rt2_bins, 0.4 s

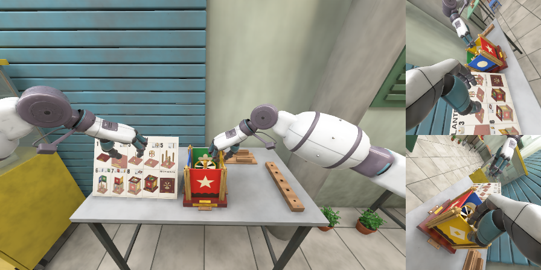R 723 -83 214, 35 5 -94, -7 100 3, 18, tips 21 37 153, 34 76 154, 10 75 154. L 656 280 283, 37 14 -92, -36 93 0, 49, tips 22 -23 154, 34 -92 155, 9 -93 155. Base. Head 0 29. Camera 241 0 588, 88 0 -48, 0 -100 0

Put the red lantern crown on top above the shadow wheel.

0 123 113 185 128 128 128 181 128 126 129 128 132 128 128 131 128 177 107 162 119 155 104 151 128 128 128 128 128 128 128 128 128 128 128 128 128 128
